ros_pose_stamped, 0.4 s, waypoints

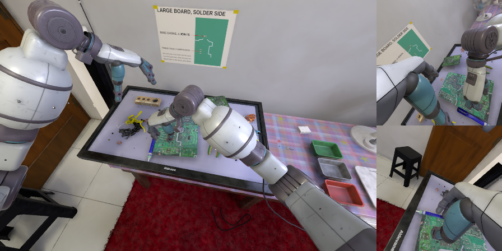R 605 116 766, -6 2 -100, 33 94 -1, 38, tips 22 28 153, 30 86 155, 6 87 154. L 673 190 981, 1 -1 -100, -70 72 -1, 119, tips 22 14 152, 30 -130 154, 6 -130 154. Base. Head 0 52. Camera 229 0 1323, 62 0 -78, 0 -100 0
right_pose: {position: {x: 0.6047, y: 0.1163, z: 0.7657}, orientation: {x: -0.167, y: -0.985, z: -0.002, w: 0.033}}
right_gripper: {position: 0.0382}
right_thumb: {thumb_x: 0.0216, thumb_y: 0.0276, thumb_z: 0.1533}
right_index: {index_x: 0.0296, index_y: 0.0858, index_z: 0.1550}
right_middle: {middle_x: 0.0060, middle_y: 0.0866, middle_z: 0.1545}
left_pose: {position: {x: 0.6733, y: 0.1900, z: 0.9807}, orientation: {x: -0.375, y: 0.927, z: -0.004, w: 0.001}}
left_gripper: {position: 0.1190}
left_thumb: {thumb_x: 0.0215, thumb_y: 0.0137, thumb_z: 0.1519}
left_index: {index_x: 0.0299, index_y: -0.1297, index_z: 0.1536}
left_middle: {middle_x: 0.0058, middle_y: -0.1302, middle_z: 0.1545}
base: {forward: 0.0000, left: 0.0000, turn_left: 0.000}
head: {pan: -0.001, tilt: 0.902}

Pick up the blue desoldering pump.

right_pose: {position: {x: 0.5725, y: 0.2017, z: 0.6976}, orientation: {x: -0.051, y: -0.999, z: -0.003, w: 0.005}}
right_gripper: {position: 0.0342}
right_thumb: {thumb_x: 0.0216, thumb_y: 0.0304, thumb_z: 0.1531}
right_index: {index_x: 0.0296, index_y: 0.0846, index_z: 0.1546}
right_middle: {middle_x: 0.0059, middle_y: 0.0860, middle_z: 0.1546}
left_pose: {position: {x: 0.6733, y: 0.1901, z: 0.9807}, orientation: {x: -0.375, y: 0.927, z: -0.005, w: 0.001}}
base: {forward: 0.0001, left: 0.0001, turn_left: 0.000}
